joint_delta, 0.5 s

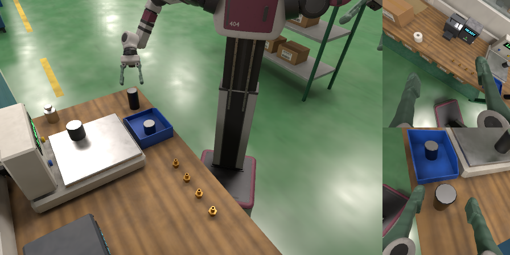R joints -59 54 83 -11 39 -135, 141 -494 980, 73 24 -64, 31 -95 0, 76. L joints 14 118 109 -50 44 23, 437 275 1406, 68 -38 -63, -8 -89 45, 100. Torso joints 922. Camera 1124 8 1656, -73 -16 -67, -22 98 0

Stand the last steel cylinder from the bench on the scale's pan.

R632424399344513585486 L505496500494505505500
